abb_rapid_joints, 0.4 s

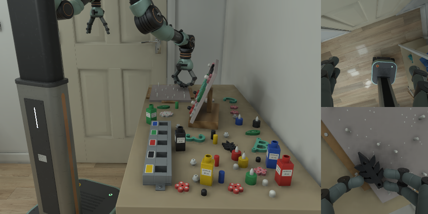R joints 10 25 62 27 -75 -95, 436 -443 29, -1 2 -100, 12 99 2, 31, tips 0 -26 130, 12 22 130, -12 22 130. L joints 35 -7 80 -6 -115 91, 579 188 286, 0 0 -100, 0 -100 0, 126, tips 0 75 145, 12 -74 147, -12 -74 147. Torso joints 930. Base. Camera -954 -895 420, 87 37 -33, 39 -92 0
T_ROB_R: MoveAbsJ [9.7,25.0,61.8,26.9,-74.7,-95.4], vmax, fine, tool0;
T_ROB_R: g_MoveTo 31.1;
T_ROB_R: Set_thumb [0.0,-26.2,129.9];
T_ROB_R: Set_index [11.5,22.1,130.2];
T_ROB_R: Set_middle [-11.5,22.0,130.3];
T_ROB_L: MoveAbsJ [35.1,-7.0,79.8,-6.3,-114.9,91.4], vmax, fine, tool0;
T_ROB_L: g_MoveTo 126.1;
T_ROB_L: Set_thumb [0.0,75.1,145.4];
T_ROB_L: Set_index [11.5,-74.1,146.5];
T_ROB_L: Set_middle [-11.5,-74.1,146.5];
Set_torso [930.2];
Set_base [0.0,0.0,0.0];

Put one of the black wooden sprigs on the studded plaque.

T_ROB_R: MoveAbsJ [9.9,24.8,61.0,26.7,-74.1,-95.6], vmax, fine, tool0;
T_ROB_R: g_MoveTo 16.4;
T_ROB_R: Set_thumb [0.0,-22.4,128.7];
T_ROB_R: Set_index [11.5,18.7,128.9];
T_ROB_R: Set_middle [-11.5,19.0,129.4];
Set_base [-0.1,0.0,0.0];
